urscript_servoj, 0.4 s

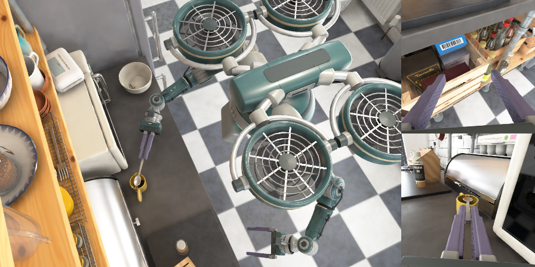R joints 25 27 -26 73 -63 41 -86, 480 -73 1002, 57 81 -12, 82 -58 -1, 9. L joints -36 27 41 87 98 -68 99, 218 368 865, 66 -44 -61, -47 -88 13, 80. Torso joints 632. Camera 469 435 2260, -17 -37 -91, -92 40 1
servoj([0.4329, 0.4693, -0.4595, 1.2677, -1.1027, 0.7120, -1.5062]) # right
rq_move(228) # right
servoj([-0.6324, 0.4777, 0.7158, 1.5222, 1.7081, -1.1817, 1.7282]) # left
rq_move(0) # left
set_torso([0.632])

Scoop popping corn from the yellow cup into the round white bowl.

servoj([0.4106, 0.2988, -0.2655, 0.9582, -0.9027, 0.9679, -1.9276]) # right
rq_move(255) # right
